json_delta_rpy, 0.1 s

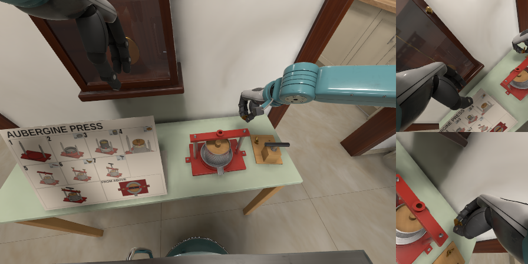R 524 -183 205, 0 -1 -100, 95 31 0, 10, tips 15 33 124, 21 57 125, 4 58 125. L 398 124 453, 0 0 -100, -100 0 0, 32, tips 15 -23 125, 21 -70 126, 4 -70 125. Base. Head -2 52. Camera 149 -3 602, 62 -2 -79, -4 -100 0

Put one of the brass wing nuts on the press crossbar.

{"right": {"position": {"x": -4.3, "y": 20.7, "z": -0.5}, "rotation": {"roll": 0.4, "pitch": 0.0, "yaw": 3.8}, "grip": 0.00}}
